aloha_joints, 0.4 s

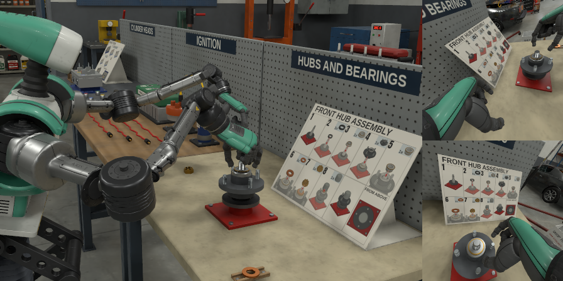R joints 91 47 -65 110 54 -83 85, 597 -118 163, 14 34 -93, 93 -36 1, 31, tips 14 14 124, 15 76 125, 6 45 63, -10 42 56, -22 41 51. L joints 86 38 -49 71 90 -80 -3, 639 165 159, -20 -27 -94, -81 59 1, 40, tips 15 -9 125, 15 -84 125, 6 -44 75, -10 -40 66, -22 -39 60. Torso joints 173. Base. Camera 259 -1251 572, 21 94 -28, 98 -21 1
[1.508, 0.669, -0.851, 1.244, 1.565, -1.400, -0.053, 0.41, 0.015, -0.009, 0.125, 0.015, -0.084, 0.125, 0.006, -0.044, 0.075, -0.010, -0.040, 0.066, -0.022, -0.039, 0.060, 1.595, 0.825, -1.131, 1.913, 0.949, -1.442, 1.491, 0.33, 0.014, 0.014, 0.124, 0.015, 0.076, 0.125, 0.006, 0.045, 0.063, -0.010, 0.042, 0.056, -0.022, 0.041, 0.051, 0.173, 0.000, 0.000, 0.000]

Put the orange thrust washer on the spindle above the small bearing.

[1.507, 0.669, -0.851, 1.245, 1.565, -1.399, -0.053, 0.42, 0.015, -0.010, 0.124, 0.015, -0.084, 0.125, 0.006, -0.044, 0.074, -0.010, -0.040, 0.066, -0.021, -0.039, 0.060, 1.531, 1.043, -1.093, 2.037, 0.903, -1.546, 1.650, 0.42, 0.015, 0.009, 0.124, 0.015, 0.084, 0.125, 0.006, 0.043, 0.073, -0.010, 0.040, 0.062, -0.021, 0.038, 0.058, 0.174, 0.000, 0.000, 0.000]
